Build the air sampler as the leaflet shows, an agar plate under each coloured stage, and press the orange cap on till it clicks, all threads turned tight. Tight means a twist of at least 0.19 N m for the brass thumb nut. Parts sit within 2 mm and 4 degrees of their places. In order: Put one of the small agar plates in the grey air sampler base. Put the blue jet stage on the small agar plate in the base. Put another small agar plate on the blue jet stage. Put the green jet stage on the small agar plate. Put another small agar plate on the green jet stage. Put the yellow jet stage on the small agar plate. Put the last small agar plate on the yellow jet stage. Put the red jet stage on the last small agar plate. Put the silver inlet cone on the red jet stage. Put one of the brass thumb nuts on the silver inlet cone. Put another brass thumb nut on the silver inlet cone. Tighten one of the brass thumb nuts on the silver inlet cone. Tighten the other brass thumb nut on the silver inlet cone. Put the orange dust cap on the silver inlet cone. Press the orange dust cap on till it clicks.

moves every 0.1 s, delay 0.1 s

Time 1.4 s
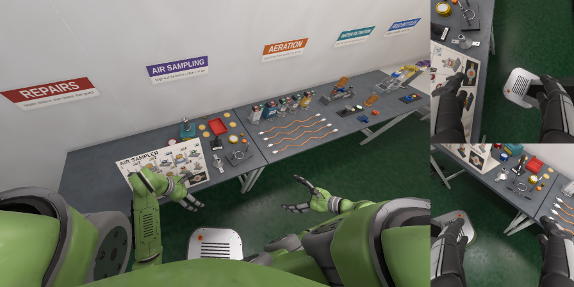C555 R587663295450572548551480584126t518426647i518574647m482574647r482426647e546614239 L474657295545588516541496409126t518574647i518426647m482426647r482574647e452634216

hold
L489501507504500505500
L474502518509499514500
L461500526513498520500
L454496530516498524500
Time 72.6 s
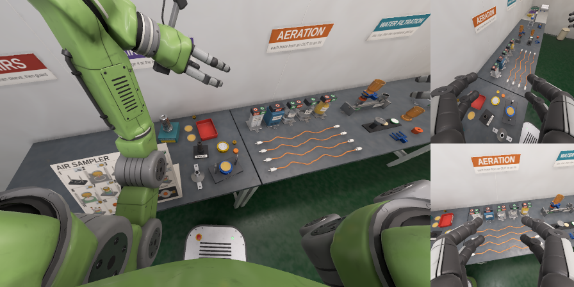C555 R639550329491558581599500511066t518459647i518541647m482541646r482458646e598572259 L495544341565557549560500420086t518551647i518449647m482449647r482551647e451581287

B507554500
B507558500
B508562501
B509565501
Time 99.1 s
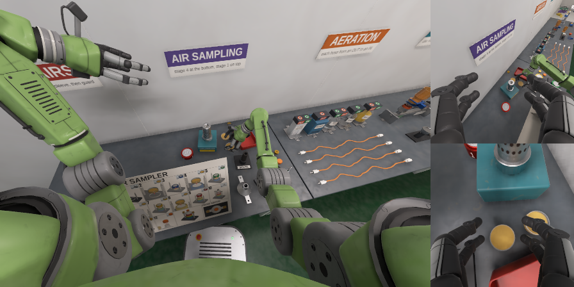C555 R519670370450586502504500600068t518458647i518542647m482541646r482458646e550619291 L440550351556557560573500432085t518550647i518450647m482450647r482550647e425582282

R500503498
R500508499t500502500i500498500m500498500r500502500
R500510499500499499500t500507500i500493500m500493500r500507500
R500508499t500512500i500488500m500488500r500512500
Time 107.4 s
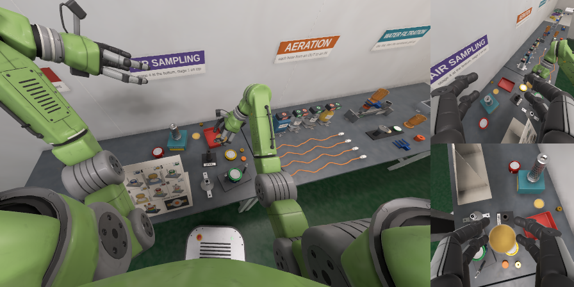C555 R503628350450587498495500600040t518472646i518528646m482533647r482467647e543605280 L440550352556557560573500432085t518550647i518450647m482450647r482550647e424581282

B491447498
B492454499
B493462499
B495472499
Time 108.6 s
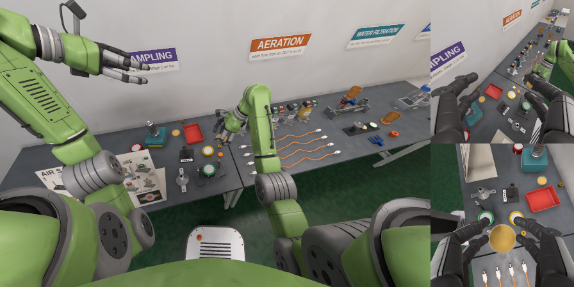C555 R504628350450587498495500600040t518472646i518528646m482533647r482467647e545605280 L441550352556557560573500432085t518550647i518450647m482450647r482550647e426581282

hold
hold
hold
hold
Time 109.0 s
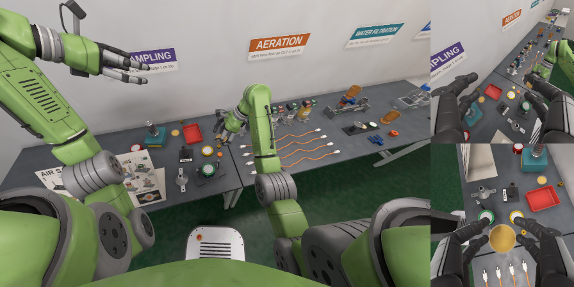C555 R503628350450587498495500600040t518472646i518528646m482533647r482467647e543605280 L440550352556557560573500432085t518550647i518450647m482450647r482550647e424581282

hold
hold
hold
hold
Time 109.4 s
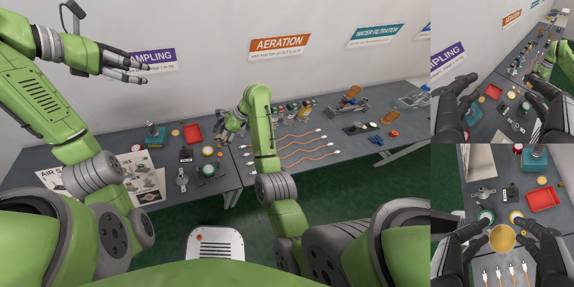C555 R504628350450587498495500600040t518472646i518528646m482533647r482467647e544605280 L440550352556557560573500432085t518550647i518450647m482450647r482550647e425581282

hold
hold
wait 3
R497501494
R493503489
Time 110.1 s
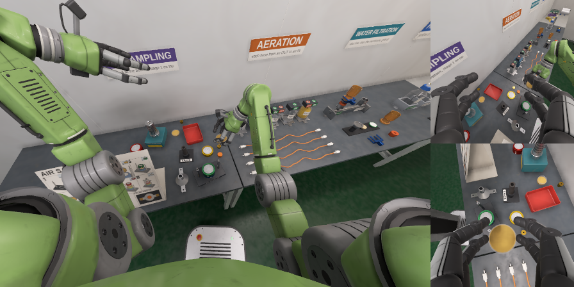C555 R504628350450587498495500600040t518472646i518528646m482533647r482467647e544605280 L440550352556557560573500432085t518550647i518450647m482450647r482550647e425581282

R488507484500499500500
R484511480
R480518475500498500500
R479526473500497500500
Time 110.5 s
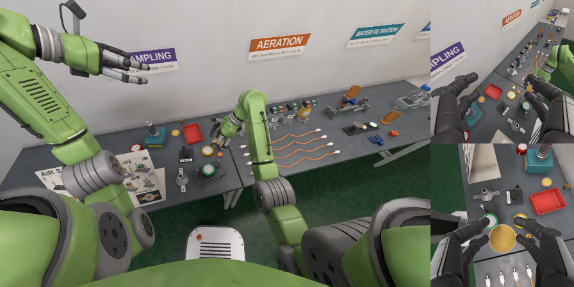C555 R498631344450587498495500600040t518472646i518528646m482533647r482467647e542608275 L440550352556557560573500432085t518550647i518450647m482450647r482550647e425581282

R480534475500496500500
R483540478500496500500
R489543484500497501500
R493543489500498501500
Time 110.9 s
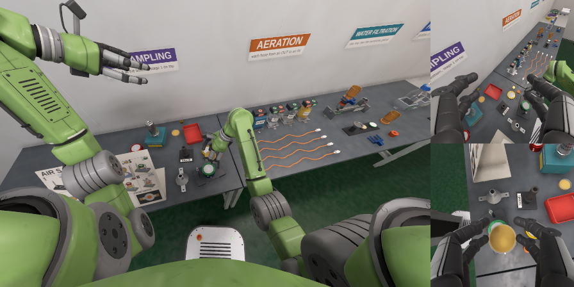C555 R490646334451587495489499599040t518472646i518528646m482533647r482467647e541617267 L440550352556557560573500432085t518550647i518450647m482450647r482550647e425581283

R496538493500498500500
R499530496500498500500
R500521498
R501515499
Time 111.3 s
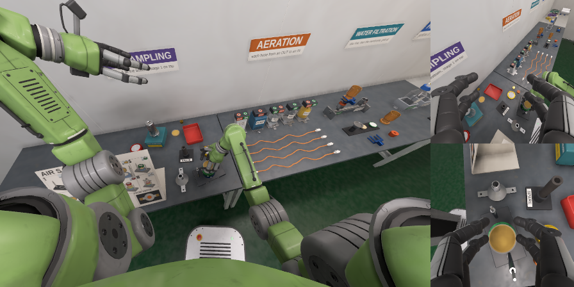C555 R487662330451587493486500599040t518472646i518528646m482533647r482467647e541624263 L440550352556557560573500432085t518550647i518450647m482450647r482550647e425581283

R501507499e500507500 Le500500500
hold
hold
hold
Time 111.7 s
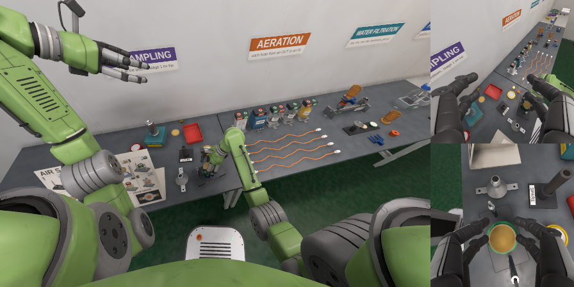C555 R487665330451587493486500599040t518472646i518528646m482533647r482467647e541626262 L440549352556557560573500432085t518550647i518450647m482450647r482550647e425580282

hold
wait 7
R501502499
R501505499
R501506499
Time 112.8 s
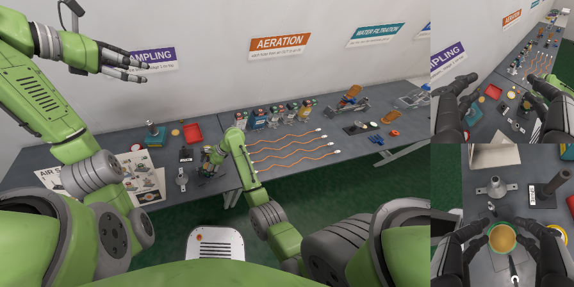C555 R487666330451587493486500599040t518472646i518528646m482533647r482467647e541626262 L440549352556557560573500432085t518550647i518450647m482450647r482550647e425580282

R501505499
R501504499
R501503499
hold
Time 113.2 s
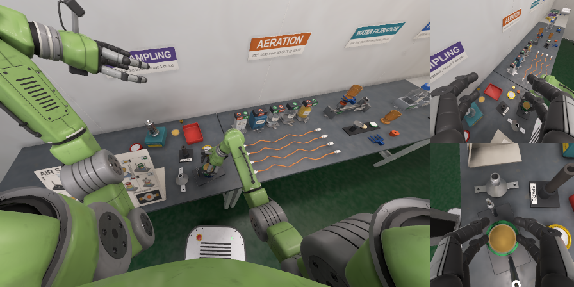C555 R487668330451587493486500599040t518472646i518528646m482533647r482467647e542626262 L440549352556557560573500432085t518550647i518450647m482450647r482550647e425580282

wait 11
Rt500499500m500495499r500505499
Rt500495500i500505500m500500499r500501499
Rt500490501i500511501m500506500r500495500
Rt500489501i500513501m500508500r500492500
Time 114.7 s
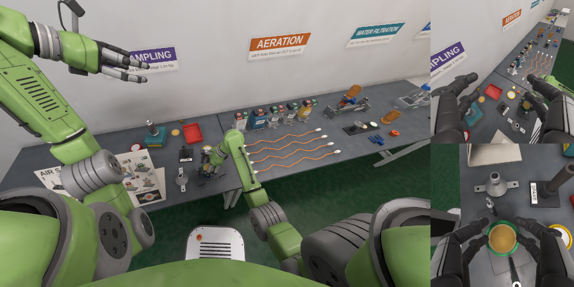C555 R487669330451587493486500599045t518469646i518529646m482534647r482466647e542627262 L440549352556557560573500432085t518550647i518450647m482450647r482550647e425580282

Rt500492501m500508500r500492500
Rm500505500r500495500
Rt500498500
hold
hold
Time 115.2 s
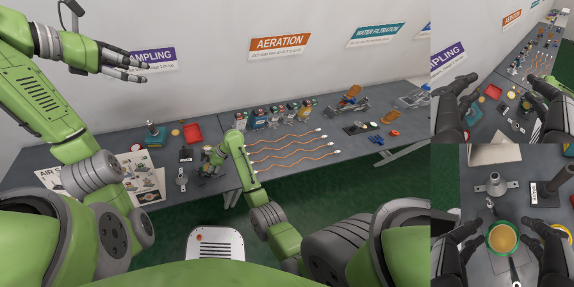C555 R487669330451587493486500599066t518459647i518541647m482541647r482459647e542627262 L440549352556557560573500432085t518550647i518450647m482450647r482550647e425580282

hold
R501493499
R501486500500501501500
R501478502500502502500
R501472506499504503500t500497500i500503500m500503500r500497500
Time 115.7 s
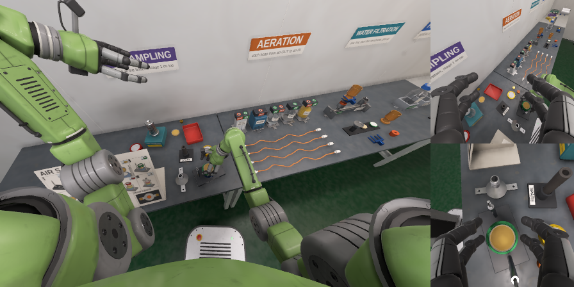C555 R487665331450586494487500599066t518458647i518541647m482541647r482459647e542626262 L440549352556557560573500432085t518550647i518450647m482450647r482550647e425580282

R501470514499505504500t500492500i500509500m500508500r500491500
R500473522500507506500t500491500i500510500m500509500r500490500
R500479533500509508500r500493500
R500487541500511509500
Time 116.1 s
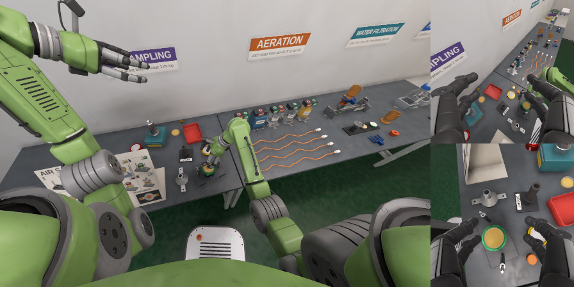C555 R487653339443582498496500600082t518451647i518549647m482549647r482451647e541622267 L440549352556557560573500432085t518550647i518450647m482450647r482550647e425580283

R499496544501512509500
R499504544501512510500
R500514538502512510500
R501523531502512509500
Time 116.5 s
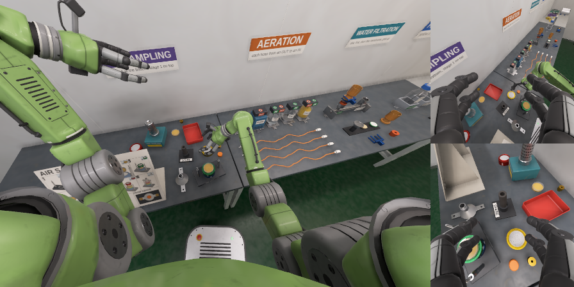C555 R486652358433574508513501599086t518449647i518551647m482551647r482449647e542620277 L440549352556557560573500432085t518550647i518450647m482450647r482550647e425580282

R501533521503511508500
R501539515503510507500
R502539508503508506500
R502534503502506504500
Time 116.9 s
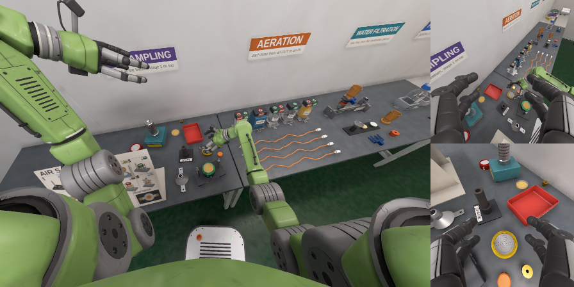C555 R486666367427565520527501596086t518449647i518551647m482551647r482449647e543624278 L440549351556557560573500432085t518550647i518450647m482450647r482550647e425580282

R501525500
R501517499501502501500
R501508498
hold
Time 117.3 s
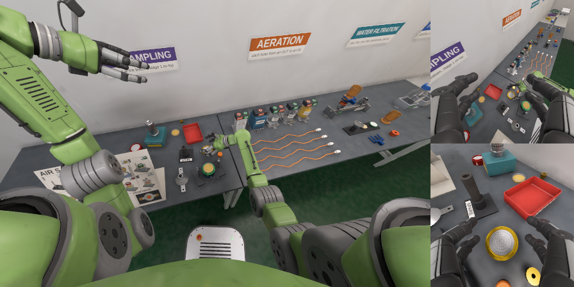C555 R486676368426563524531500595086t518449647i518551647m482551647r482449647e543627277 L440549352556557560573500432085t518550647i518450647m482450647r482550647e425580282

hold
hold
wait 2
R500500500
hold
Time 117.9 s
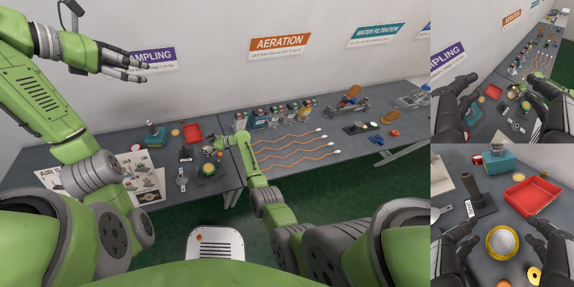C555 R486676368426563524531500595086t518449647i518551647m482551647r482449647e543627276 L440549352556557560573500432085t518550647i518450647m482450647r482550647e425580282

R500499499
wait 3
R500503499
R500508498
R501511498
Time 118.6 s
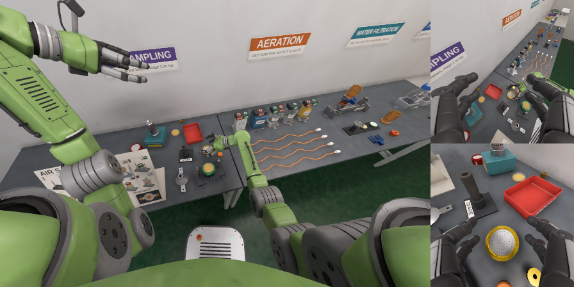C555 R486677368426563524531500595086t518449647i518551647m482551647r482449647e543627277 L440549352556557560573500432085t518550647i518450647m482450647r482550647e425580282

R501512498t500505500i500498500m500498500r500502500
R501511499t500510500i500492500m500492500r500508500
R501508499t500513500i500488500m500489500r500511500
Rt500509500i500488500m500489500r500511500
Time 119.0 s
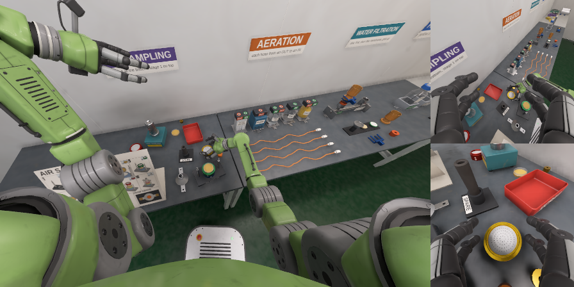C555 R486682368426563524531500595079t518453647i518549647m482549647r482451647e543628277 L440549352556557560573500432085t518550647i518450647m482450647r482550647e425580282

Ri500488500m500488500r500512500
Rt500503500i500495500m500501500r500499500
Rt500504500i500495500
Rt500505500i500496500
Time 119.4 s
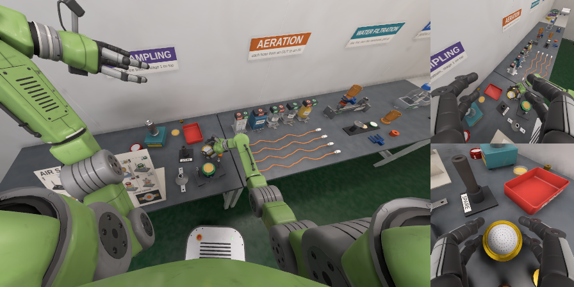C555 R486683368426563524531500595057t518463647i518536647m482542647r482458647e543628277 L440549352556557560573500432085t518550647i518450647m482450647r482550647e425580282

Rt500501500i500498500m500498500r500502500
Rt500504499i500493499m500492499r500508499
Rt500504499m500491499r500509499
Ri500494499
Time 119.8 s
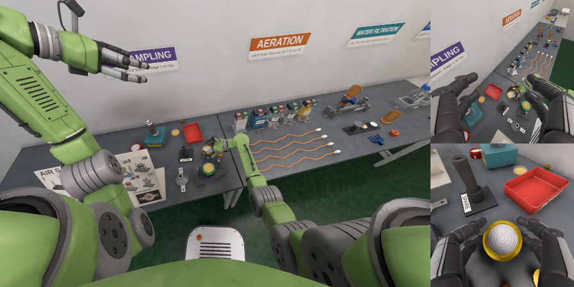C555 R486683368426563524531500595050t518466647i518532647m482542647r482458647e543628277 L440549352556557560573500432085t518550647i518450647m482450647r482550647e425580282

hold
hold
R501492499501499500500
R501484499
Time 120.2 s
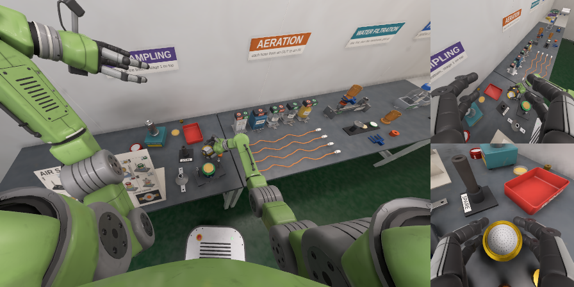C555 R486683368426563524531500595041t518470646i518527646m482542647r482458647e543628277 L440549352556557560573500432085t518550647i518450647m482450647r482550647e425580282

R501474498500496500500
R500467496500493500500
R501459491500489500500
R502455485500485500500
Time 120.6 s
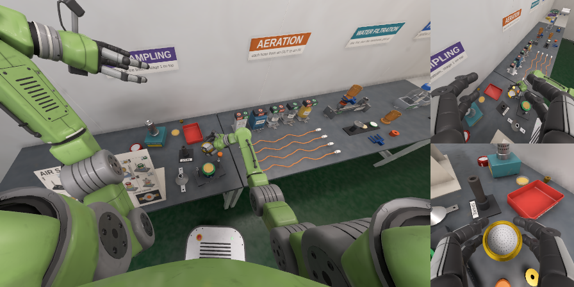C555 R486671366425563519524499597040t518470646i518527646m482542647r482458647e543626278 L440549351556557560573500432085t518550647i518450647m482450647r482550647e425580282

R502459478500483500500
R502468470499483500500
R502479460499482501500
R503488454500481501500
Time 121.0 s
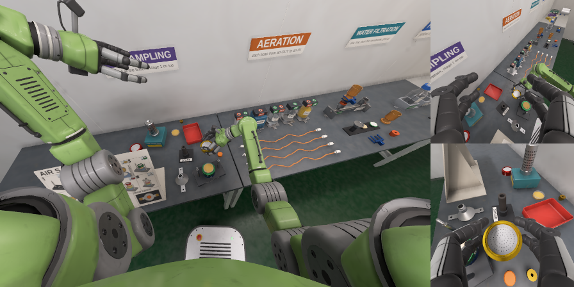C555 R486655356423563501501499600040t518470646i518527646m482542647r482458647e544622278 L440549351556557560573500432085t518550647i518450647m482450647r482550647e425580282

R503498451500482500500
R503504453499484500500
R502510461499488500500
R501514472499491501500
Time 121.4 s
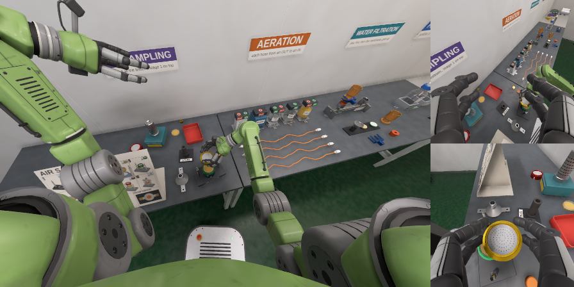C555 R487655336424563483478499597040t518470646i518527646m482542647r482458647e545623271 L440549352556557560573500432085t518550647i518450647m482450647r482550647e425580282

R501516483499494501500
R501514493
R501508498
R501502499
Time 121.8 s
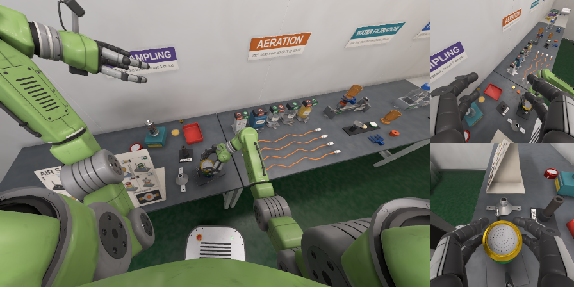C555 R487661330425563478471499596040t518470646i518527646m482542647r482458647e545625267 L440549352556557560573500432085t518550647i518450647m482450647r482550647e425580282

hold
hold
R503501499
R505503500
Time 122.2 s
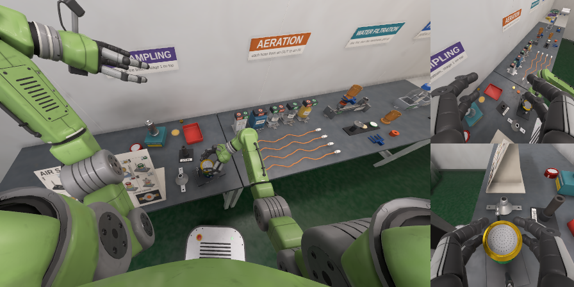C555 R487662330425563478471499596040t518470646i518527646m482542647r482458647e545625267 L440549352556557560573500432085t518550647i518450647m482450647r482550647e425580282

R504505500
R502507500
R501508499
R501507499
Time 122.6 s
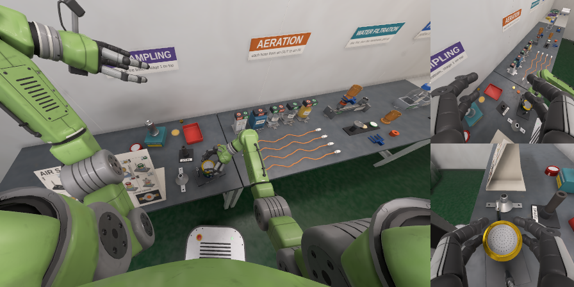C555 R488665330425563478471499596040t518470646i518527646m482542647r482458647e545625267 L440549352556557560573500432085t518550647i518450647m482450647r482550647e425580282

R501505499
R500503499
hold
hold
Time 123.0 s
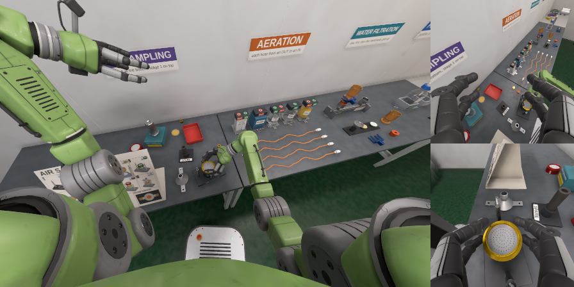C555 R488667330425563478471499596040t518470646i518527646m482542647r482458647e545626267 L440549352556557560573500432085t518550647i518450647m482450647r482550647e425580282

hold
hold
R501499499
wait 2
Rt500498500i500502500m500494499r500506499
Rt500491501i500511501m500499500r500501500
Rt500483501i500520501m500506500r500494500
Rt500482500i500521500m500508500r500492500
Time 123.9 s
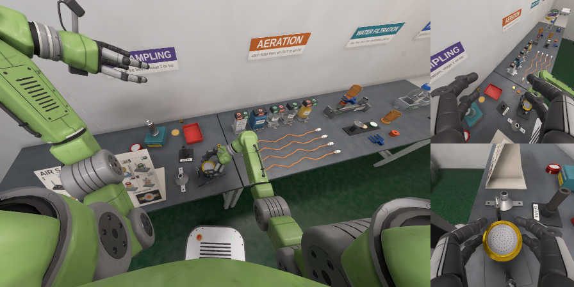C555 R488667330425563478471499596050t518465646i518532646m482542646r482458647e545626267 L440549352556557560573500432085t518550647i518450647m482450647r482550647e425580282

Rt500488500i500515500m500509500r500491500
Rm500505500r500495500
Rm500502500r500498500
hold
hold
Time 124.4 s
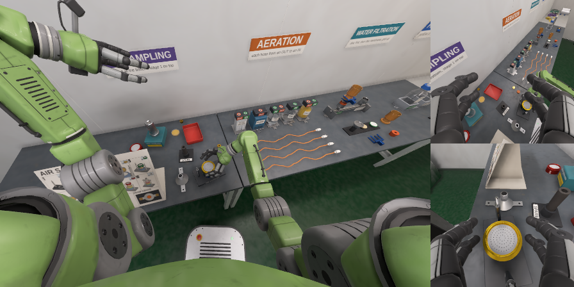C555 R488667330425563478471499596084t518450647i518550647m482550647r482450647e545626267 L440549352556557560573500432085t518550647i518450647m482450647r482550647e425580282

hold
R501493499
R501486499
R501479499500501500500
R502473498500502500500t500504500i500498500m500497500r500503500
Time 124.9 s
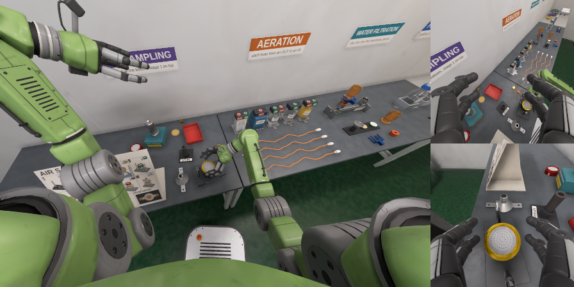C555 R489663330425563478471499596084t518450647i518550647m482550647r482450647e545625267 L440549352556557560573500432085t518550647i518450647m482450647r482550647e425580282

R504464498500504500500t500506500i500495500m500495500r500505500
R506457498500505500500
R509454498499506500500i500495500m500495500r500505500
R513453497499508500500i500495500m500495500r500505500
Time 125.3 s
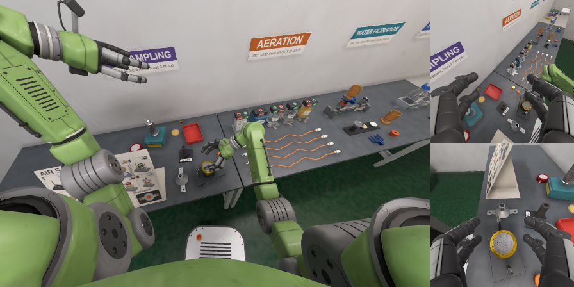C555 R490647330424563483478499598074t518455647i518546647m482546647r482454647e546622265 L440549352556557560573500432085t518550647i518450647m482450647r482550647e425580282

R516452497500508500500
R518454496500507500500t500502500i500498500
R520457496500507501500i500495500m500495500r500505500
R521461496499506501500t500504500i500493500m500493500r500507500
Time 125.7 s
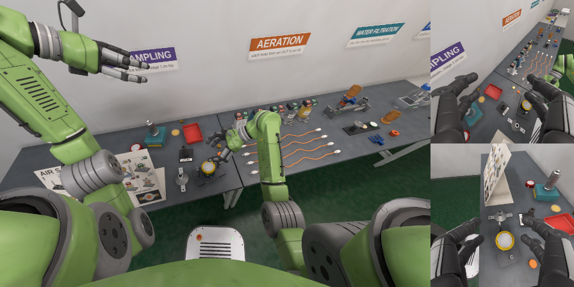C555 R497627329423563493490499599069t518457647i518542647m482542647r482458647e548615262 L440549352556557560573500432085t518550647i518450647m482450647r482550647e425580282

R519468496499504500500t500501500i500501500m500501500r500499500
R517474496500503500500i500503500m500503500r500497500
R513481497500502500500r500496500
R509488497
